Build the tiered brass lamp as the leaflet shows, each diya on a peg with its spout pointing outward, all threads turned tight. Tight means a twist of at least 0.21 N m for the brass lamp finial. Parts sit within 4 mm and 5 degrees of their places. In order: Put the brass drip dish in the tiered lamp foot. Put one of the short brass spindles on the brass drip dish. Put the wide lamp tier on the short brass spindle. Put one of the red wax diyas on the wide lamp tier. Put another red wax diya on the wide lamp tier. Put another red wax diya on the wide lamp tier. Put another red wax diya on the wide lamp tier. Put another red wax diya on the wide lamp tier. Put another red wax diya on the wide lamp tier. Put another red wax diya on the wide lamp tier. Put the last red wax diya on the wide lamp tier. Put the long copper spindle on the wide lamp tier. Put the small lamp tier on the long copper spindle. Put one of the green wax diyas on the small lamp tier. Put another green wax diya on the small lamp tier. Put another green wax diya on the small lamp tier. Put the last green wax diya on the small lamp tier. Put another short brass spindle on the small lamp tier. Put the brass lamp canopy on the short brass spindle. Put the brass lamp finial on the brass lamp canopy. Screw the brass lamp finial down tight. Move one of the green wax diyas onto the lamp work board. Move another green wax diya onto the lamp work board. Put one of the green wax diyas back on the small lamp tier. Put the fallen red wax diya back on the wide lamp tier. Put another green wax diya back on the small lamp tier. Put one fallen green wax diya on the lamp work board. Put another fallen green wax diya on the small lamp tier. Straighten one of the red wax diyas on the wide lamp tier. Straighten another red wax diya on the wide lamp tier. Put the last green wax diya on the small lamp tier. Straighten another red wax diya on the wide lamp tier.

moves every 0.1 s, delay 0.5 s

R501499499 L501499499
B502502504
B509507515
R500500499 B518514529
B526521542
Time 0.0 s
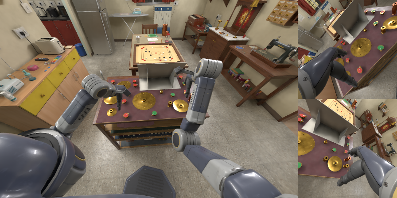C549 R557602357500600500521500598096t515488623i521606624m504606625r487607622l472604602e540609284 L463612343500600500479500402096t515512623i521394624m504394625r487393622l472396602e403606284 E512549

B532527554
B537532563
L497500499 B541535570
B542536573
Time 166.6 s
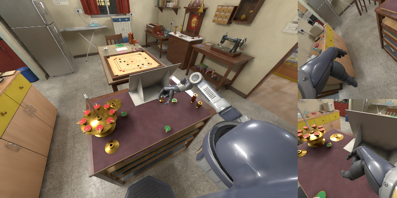C545 R527618364457582462433500575027t515518624i515576626m506543574r490540566l479539559e600594297 L333615261500600500549500413096t515512623i521394624m504394625r487393622l472396602e391601190 E475545

R545504516499518502500e504500490
R544504517500518502500e503500492
R544503517500519501500e503500493
R544504516500519502500e502500494
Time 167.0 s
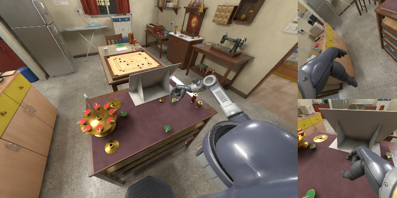C545 R546620372445579474456500590027t515518624i515576626m506543574r490540566l479539559e604595289 L333615261500600500549500413096t515512623i521394624m504394625r487393622l472396602e391601190 E475545

R544504516500518502500e501499496
R543505516500518502500e501499498
R541506515500518502500
R533509511501514501500
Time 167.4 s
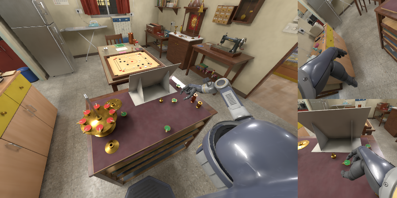C545 R565622380437577489483500599027t515518624i515576626m506543574r490540566l479539559e605596284 L333615261500600500549500413096t515512623i521394624m504394625r487393622l472396602e391601190 E475545

R523510508501510500500
R512507504500506500500
hold
hold
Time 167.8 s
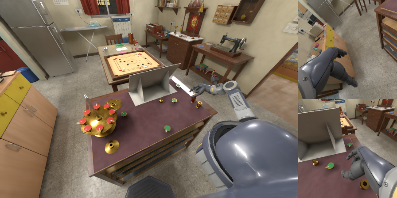C545 R584624389434575507511500599027t515518624i515576626m506543574r490540566l479539559e606596282 L333615261500600500549500413096t515512623i521394624m504394625r487393622l472396602e391601190 E475545

hold
hold
hold
R499499499
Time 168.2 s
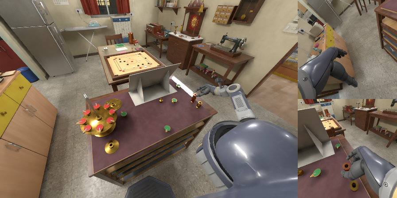C545 R594627393435574518527500596027t515518624i515576626m506543574r490540566l479539559e605597282 L333615261500600500549500413096t515512623i521394624m504394625r487393622l472396602e391601190 E475545

hold
R499499498
hold
R500499499
hold
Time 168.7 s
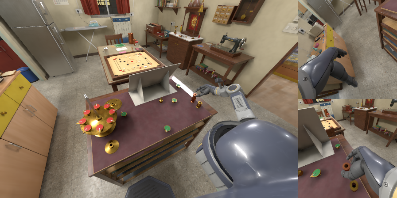C545 R594627393435574518527500596027t515518624i515576626m506543574r490540566l479539559e605597282 L333615261500600500549500413096t515512623i521394624m504394625r487393622l472396602e391601190 E475545

R501503501
R501511503
R500518504
R500521502
R500522500e495506502
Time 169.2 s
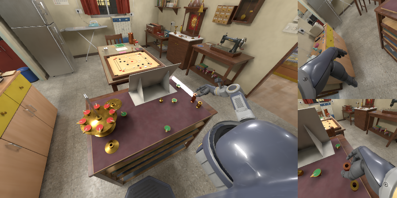C545 R594627393435574518527500596027t515518624i515576626m506543574r490540566l479539559e605597282 L333615261500600500549500413096t515512623i521394624m504394625r487393622l472396602e391601190 E475545

R500519499
R500514498
hold
hold
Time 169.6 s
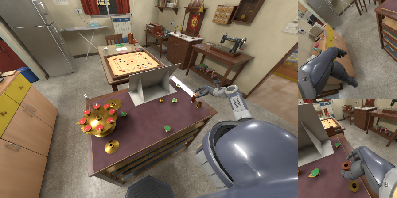C545 R594632394435574518527500596027t515518624i515576626m506543574r490540566l479539559e604599284 L333615261500600500549500413096t515512623i521394624m504394625r487393622l472396602e391601190 E475545

hold
Rt500505500i500495500
hold
Ri500495500
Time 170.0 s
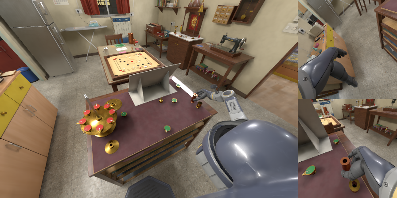C545 R594640394435574518527500596027t515518624i515576626m506543574r490540566l479539559e602601284 L333615261500600500549500413096t515512623i521394624m504394625r487393622l472396602e391601190 E475545

Rt500504500i500494500
Rt500504500i500494500
Rt500504500i500494500
Rt500504500i500499500
Rt500506499i500493498r500500499
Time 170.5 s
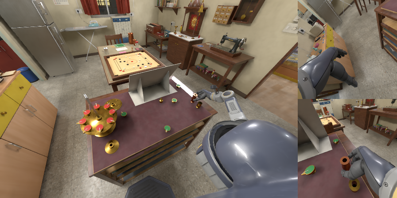C545 R594641394435574518527500596022t515521624i515573626m506543574r490540566l479539559e602602284 L333615261500600500549500413096t515512623i521394624m504394625r487393622l472396602e391601190 E475545

Rt501513497i502486496m500500497r500500497l500501498
Rt501518494i502480493l501500497
Rm500500497r500500497
Rt501519495i502481494m500500497r500500497l501501497
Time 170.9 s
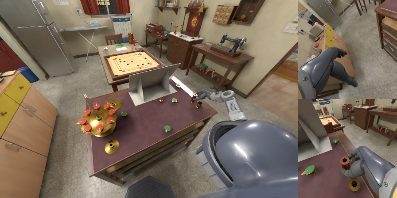C545 R594640394435574518527500596016t515525625i515568626m506543574r490540566l479539559e602602284 L333615261500600500549500413096t515512623i521394624m504394625r487393622l472396602e391601190 E475545

Rm500500497r500500497l500500498
Rm500500497r500500497l500500498
Rm500500497r500500497l500500498
R500496499
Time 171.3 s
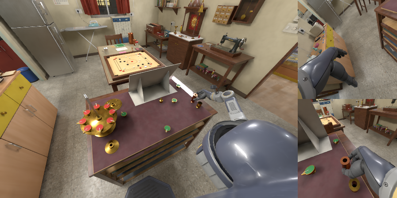C545 R594641394435574518527500596013t515526624i515566625m506544571r490540564l479539557e602602284 L333615261500600500549500413096t515512623i521394624m504394625r487393622l472396602e391601190 E475545

R500489499m500500497r500501497l500501498
R496479498501499500500
R489468496501497500500i503481494m500500497
R478463493500494500500e509488496
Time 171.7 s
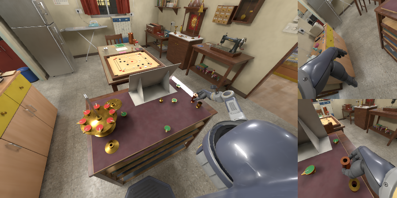C545 R594641394435574518527500596013t515526624i515566625m506544568r491540560l479539554e602602284 L333615261500600500549500413096t515512623i521394624m504394625r487393622l472396602e391601190 E475545

R467465489500492500500m500501498r499501499l500501499e509488495
R458470487500490501500e506492496
R454475486500489501500e503496499
R452479486500489500500r500502499l500501500e501497501
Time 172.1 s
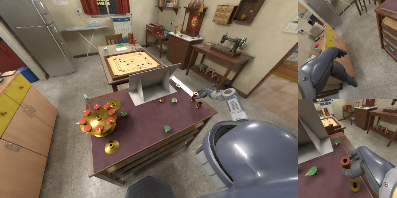C545 R592633393435574517525500597013t514527624i515566625m506544564r491541557l479540552e603600283 L333615261500600500549500413096t515512623i521394624m504394625r487393622l472396602e391601190 E475545

R452480486500489500500e501496504
R452479486500489501500e501494507
R452479485500489501500e500494509
R452479485500489500500e499493512
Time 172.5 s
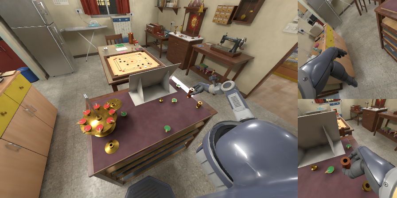C545 R577621389434574509514500599014t514527624i515566625m506545563r490541556l478541551e606596281 L333615261500600500549500413096t515512623i521394624m504394625r487393622l472396602e391601190 E475545

R452480485500489500500e498492515
R452480486500488500500e497491518
R452480486500488501500e496490521
R452479486500489501500e495489522
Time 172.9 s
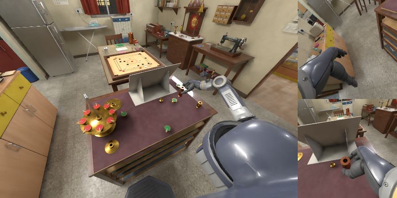C545 R556612383433574498497500600014t514527624i515566625m506545563r490543556l478542551e607594283 L333615261500600500549500413096t515512623i521394624m504394625r487393622l472396602e391601190 E475545

R452479485500489500500e492490524
R452479485500489500500e489488527
R452479486500489501500e488486528
R452479486500489501500
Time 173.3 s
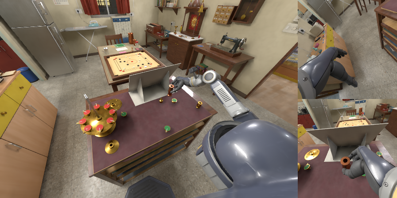C545 R535604377435574487480500598014t514527624i515566625m506545563r490543556l478542551e606591289 L333615261500600500549500413096t515512623i521394624m504394625r487393622l472396602e391601190 E475545

R452480486500489500500
R452480485501489500500e479485530
R453479485501489501500e477484529
R453479485500489501500e472483530
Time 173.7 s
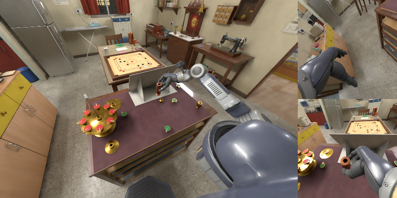C545 R514596370438574476464500593014t514527624i515566625m506545563r490543556l478542551e603586299 L333615261500600500549500413096t515512623i521394624m504394625r487393622l472396602e391601190 E475545

R452479486500489500500
R452480486500490500500
R452480485500490501500e462484525
R452479485500489501500e459483523
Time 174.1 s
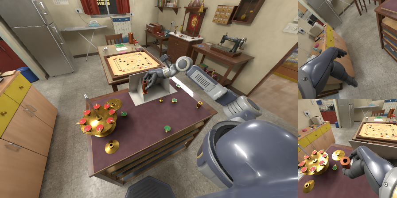C545 R490586363443574465447500585014t514527624i515566625m506545563r490543556l478542551e593578315 L333615261500600500549500413096t515512623i521394624m504394625r487393622l472396602e391601190 E475545

R453479486500489500500e457483520
R453480485500489500500e453485517
R452480485501489501500t503519494e452485513
R453480486501490501500e450483510
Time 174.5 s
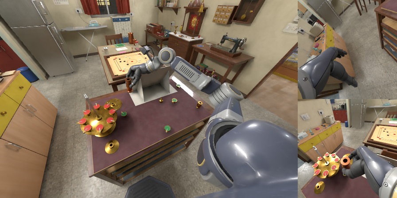C545 R469578357450574456434500575014t514527624i515566625m506545563r490543556l478542551e578571328 L333615261500600500549500413096t515512623i521394624m504394625r487393622l472396602e391601189 E475545

R456480487500490500500
R463483488500492500500
R473487490500494501500
R485492494500496501500
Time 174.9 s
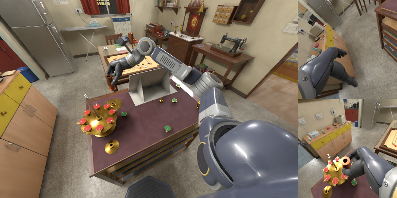C545 R451570351457574448423500564014t514526624i515566625m506545563r490543556l478542551e563565334 L333615261500600500549500413096t515512623i521394624m504394625r487393622l472396602e391601189 E475545

R496496498
hold
hold
R501499499
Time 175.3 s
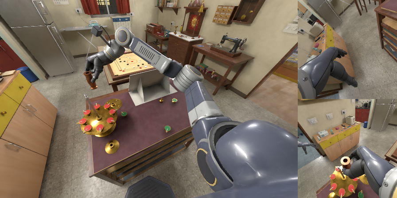C545 R433563346465574443415500553014t515527624i515566625m506545563r490543556l478542551e542558337 L333615261500600500549500413096t515512623i521394624m504394625r487393622l472396602e392601189 E475545

R499500494
R495500485
R494502480
R494506481e500500500
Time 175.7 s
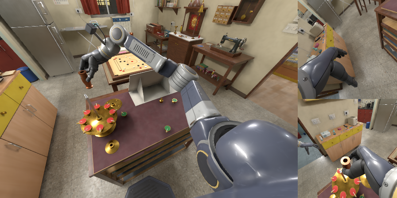C545 R430561345466574442414500550014t515527624i515566625m506545563r490543556l478542551e537557336 L333615261500600500549500413096t515512623i521394624m504394625r487393622l472396602e392601189 E475545

R497510487
R500512494
R501513499
R501511499
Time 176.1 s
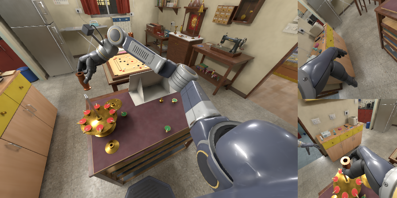C545 R428562341466574442414500550014t515527624i515566625m506545563r490543556l478542551e537557336 L333615261500600500549500413096t515512623i521394624m504394625r487393622l472396602e392601189 E475545

R501511498
R502513499
R502519499
R502527500
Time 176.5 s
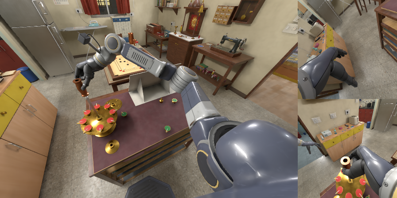C545 R426567337466574442414500551014t515527624i515566625m506545563r490543556l478542551e537559337 L333615261500600500549500413096t515512623i521394624m504394625r487393622l472396602e392601190 E475545

R502536500e503519499
R501543500e504521498
R501548500e504526496
R502549500e503528495
